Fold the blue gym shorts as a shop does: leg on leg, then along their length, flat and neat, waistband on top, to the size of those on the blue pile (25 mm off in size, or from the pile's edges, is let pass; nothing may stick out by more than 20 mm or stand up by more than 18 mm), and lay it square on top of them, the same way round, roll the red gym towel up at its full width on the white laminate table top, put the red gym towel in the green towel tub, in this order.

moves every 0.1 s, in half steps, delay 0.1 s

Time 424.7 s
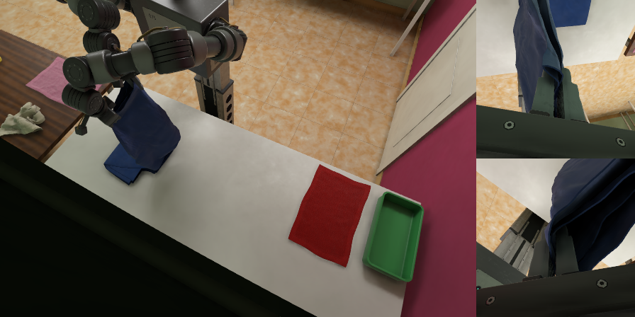C563 R409683415516598513410520462004e357609457 L387691388493593535424472559006e455615385

R482482490499504502500 L477484487501502503500
R485486490 L479486488
R485492490499504502500 L481490489498502503500
R487496491 L481494489
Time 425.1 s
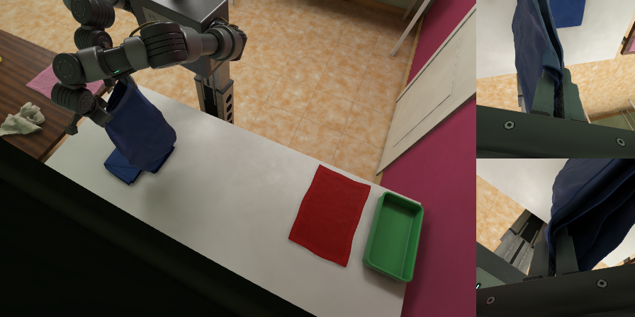C563 R405680413516598512409520464004e358607459 L382687385492593536425471560006e450614389

R487496494499504502500 L482496490498502503500
R486496495498504503500 L481496492499502504500
R485498494 L480496494
R485498494499502502500 L480496494498502503500
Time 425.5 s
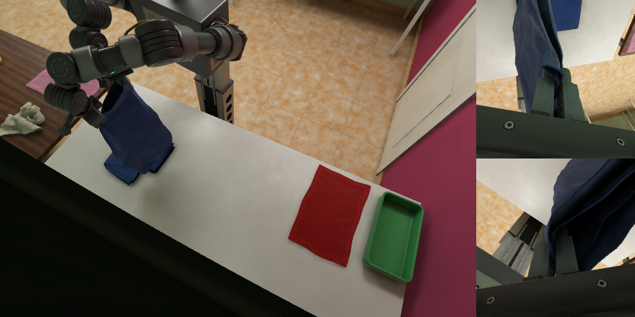C563 R402680411515598510408518466004e357607459 L379686384491593536427470561006e447615391

R485498494499504502500 L481496492498502503500
R485498494497504501500 L480498494498502503500
R486498495496504502500 L480498494498502503500
R486500495 L480498494498502503500
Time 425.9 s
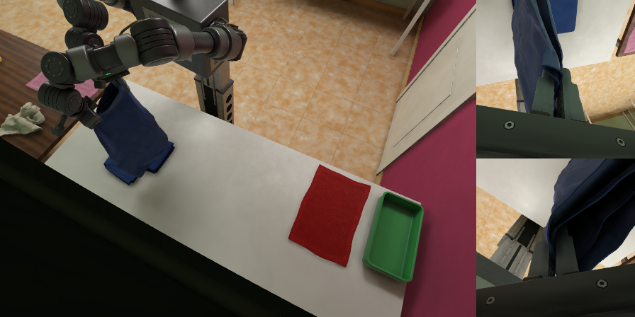C563 R399680409515598509407517467004e356607460 L375685382490593535428469562006e443616393

R485500497499504502500 L479498495499502504500
R485500497499504502500 L479498495499502504500
R485500497499504502500 L479498495498502503500
R485500497499504502500 L481500496
